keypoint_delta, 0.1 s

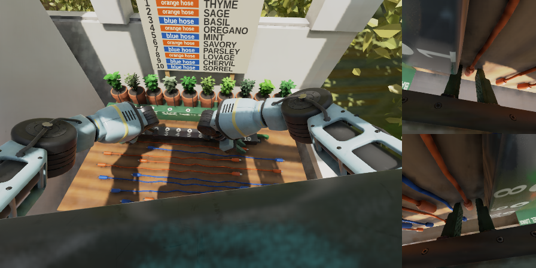R 173 606 381, 70 71 -6, 9 -1 100, 24. L -344 606 432, -71 70 7, -9 0 -100, 24. Base. Camera 622, 0 80 60, 100 0 0

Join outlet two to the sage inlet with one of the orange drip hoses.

R500502500500502504499502495 L500503500500500500500500500
